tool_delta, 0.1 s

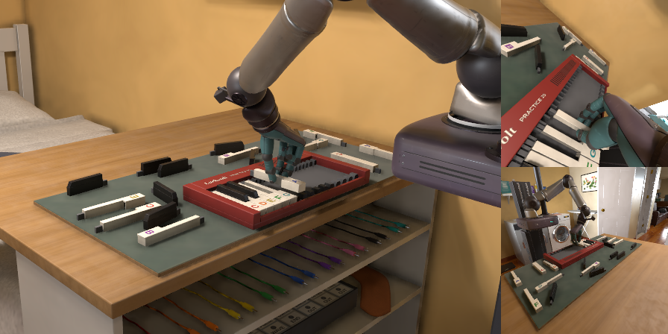R 70 432 1218, -1 100 -1, 72 1 69, 7, tips 15 35 125, 24 57 126, 6 58 125, -10 43 56, -22 42 51. Base. Camera 496, 1 32 95, 100 -3 0

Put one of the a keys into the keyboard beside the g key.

R501500506501495501493t502515495i499492498m500494497r500500500l501499500
